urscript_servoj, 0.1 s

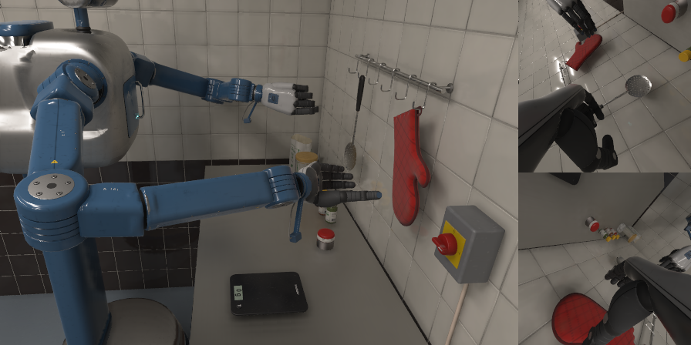R joints 37 74 -44 100 125 -20 -159, 843 -459 352, 100 3 -4, -5 92 -40, 136, tips 21 -16 175, 30 149 177, 5 149 178, -18 150 172, -40 147 146. L joints 65 34 -71 120 -4 -68 -12, 821 53 451, 92 38 -13, -38 92 -1, 23, tips 24 -35 154, 24 -98 156, 9 -62 106, -14 -58 93, -30 -56 84. Torso joints 586. Camera 488 -1302 804, 9 90 -42, 100 -9 2
servoj([0.6539, 1.2867, -0.7679, 1.7539, 2.1826, -0.3459, -2.7749]) # right
rq_move(0) # right
set_thumb([0.021, -0.016, 0.175]) # right
set_index([0.030, 0.149, 0.177]) # right
set_middle([0.005, 0.149, 0.178]) # right
set_ring([-0.018, 0.150, 0.172]) # right
set_little([-0.040, 0.147, 0.146]) # right
servoj([1.1348, 0.5995, -1.2350, 2.1002, -0.0686, -1.1851, -0.2105]) # left
rq_move(212) # left
set_thumb([0.024, -0.035, 0.154]) # left
set_index([0.024, -0.098, 0.156]) # left
set_middle([0.009, -0.062, 0.106]) # left
set_ring([-0.014, -0.058, 0.093]) # left
set_little([-0.030, -0.056, 0.084]) # left
set_torso([0.586])

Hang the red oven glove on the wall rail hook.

servoj([0.5408, 1.3551, -0.6941, 1.8338, 2.2566, -0.3075, -2.8310]) # right
set_thumb([0.021, -0.015, 0.175]) # right
set_index([0.030, 0.148, 0.177]) # right
set_middle([0.005, 0.148, 0.178]) # right
servoj([1.1346, 0.5990, -1.2351, 2.0977, -0.0683, -1.1844, -0.2104]) # left
set_thumb([0.024, -0.036, 0.155]) # left
set_index([0.024, -0.097, 0.156]) # left
set_middle([0.009, -0.061, 0.105]) # left
